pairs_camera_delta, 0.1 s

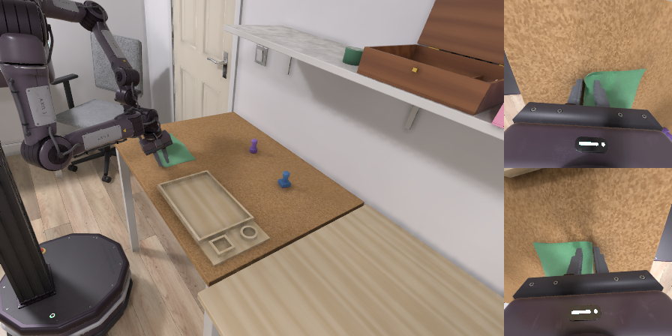R -360 -27 1228, 9 74 67, -81 44 -38, 21. L -488 -137 1371, 10 74 66, 81 -44 38, 21. Base. Camera 709, 11 -83 -54

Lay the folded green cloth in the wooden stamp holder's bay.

R: position x=-1 y=-4 z=-3 rotation rx=-0.4 ry=-0.2 rz=+0.3 grip=+3 | L: position x=+0 y=-3 z=-4 rotation rx=-0.1 ry=-0.4 rz=+0.6 grip=+3 | base forward=+0 left=+0 turn_left=+0.0
